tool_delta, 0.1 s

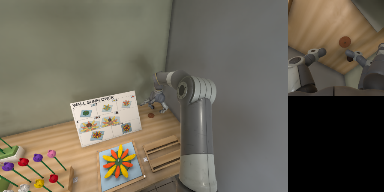R 97 655 697, -2 100 0, -83 -1 56, 57, tips 0 -41 164, 30 125 157, 0 39 167, -30 125 157. Base. Camera 751, 0 60 80, 100 0 0

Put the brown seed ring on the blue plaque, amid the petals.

R487541529498498511501t500501500i500500500m500500500r500500500 B500500500
